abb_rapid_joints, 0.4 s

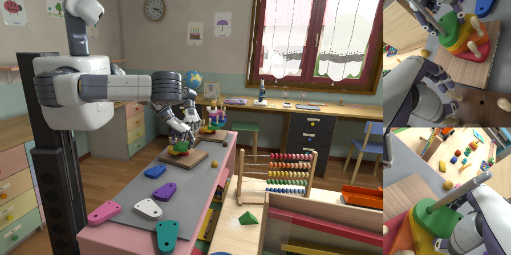R joints 92 1 -111 109 53 -92 125, 440 69 895, 2 -3 -100, 98 -18 2, 53, tips 15 13 124, 24 79 125, 6 82 125, -10 43 56, -22 42 51. L joints 29 56 -32 109 88 -73 -43, 465 236 886, 0 0 -100, -25 97 0, 21, tips 15 -28 124, 24 -65 126, 6 -65 125, -10 -40 66, -21 -39 59. Torso joints 696. Base. Camera 513 -939 1322, -3 95 -32, 100 3 1
T_ROB_R: MoveAbsJ [92.1,0.6,-110.9,109.1,53.1,-91.8,124.5], vmax, fine, tool0;
T_ROB_R: g_MoveTo 52.7;
T_ROB_R: Set_thumb [14.8,12.9,124.2];
T_ROB_R: Set_index [23.8,79.2,125.4];
T_ROB_R: Set_middle [5.6,82.0,125.5];
T_ROB_R: Set_ring [-10.3,43.1,56.0];
T_ROB_R: Set_little [-22.3,42.1,51.0];
T_ROB_L: MoveAbsJ [29.3,56.5,-32.4,108.9,87.6,-72.5,-43.1], vmax, fine, tool0;
T_ROB_L: g_MoveTo 21.5;
T_ROB_L: Set_thumb [15.0,-28.3,124.3];
T_ROB_L: Set_index [23.7,-64.6,125.5];
T_ROB_L: Set_middle [6.0,-64.9,125.1];
T_ROB_L: Set_ring [-9.8,-40.2,66.0];
T_ROB_L: Set_little [-21.0,-38.6,59.4];
Set_torso [695.8];
Set_base [0.0,0.0,0.0];

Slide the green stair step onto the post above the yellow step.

T_ROB_R: MoveAbsJ [92.1,0.8,-111.0,109.2,52.8,-91.4,124.2], vmax, fine, tool0;
T_ROB_R: g_MoveTo 59.7;
T_ROB_R: Set_thumb [15.1,8.3,124.3];
T_ROB_R: Set_index [24.0,84.0,125.8];
T_ROB_R: Set_middle [5.8,86.6,125.7];
T_ROB_R: Set_ring [-10.5,43.4,55.9];
T_ROB_R: Set_little [-21.9,42.2,51.0];
T_ROB_L: MoveAbsJ [29.3,56.3,-32.4,108.6,88.1,-72.7,-44.2], vmax, fine, tool0;
T_ROB_L: g_MoveTo 7.3;
T_ROB_L: Set_thumb [15.1,-35.5,124.3];
T_ROB_L: Set_index [23.8,-54.5,125.7];
T_ROB_L: Set_middle [6.0,-56.5,125.2];
T_ROB_L: Set_ring [-9.9,-40.2,65.8];
T_ROB_L: Set_little [-20.6,-38.7,59.4];
Set_base [0.1,0.0,0.0];
